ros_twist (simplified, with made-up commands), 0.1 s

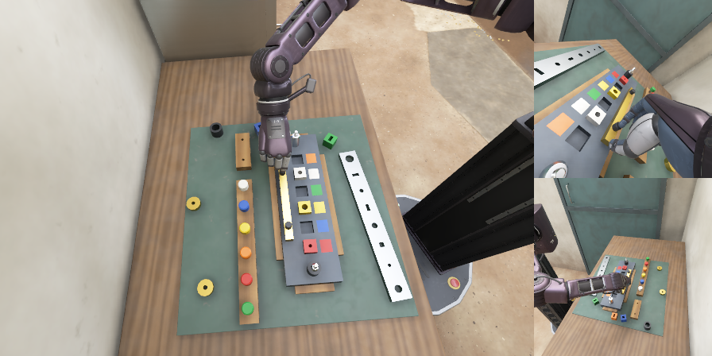R 486 -265 70, 1 1 -100, 35 94 2, 12, tips 13 21 105, 13 56 105, 5 36 62, -9 34 56, -18 33 49. Base. Camera 630 17 599, -16 -43 -89, -91 41 -3

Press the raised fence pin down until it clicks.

twist: {linear: {x: 0.000, y: 0.000, z: 0.000}, angular: {x: 0.00, y: 0.00, z: 0.00}}
gripper: {position: 0.014}
thumb: {thumb_x: 0.000, thumb_y: 0.000, thumb_z: 0.000}
index: {index_x: 0.000, index_y: 0.000, index_z: 0.000}
middle: {middle_x: 0.000, middle_y: 0.000, middle_z: 0.000}
ring: {ring_x: 0.000, ring_y: 0.000, ring_z: 0.000}
little: {little_x: 0.000, little_y: 0.000, little_z: 0.000}
cmd_vel: {linear: {x: 0.000, y: 0.000}, angular: {z: 0.00}}
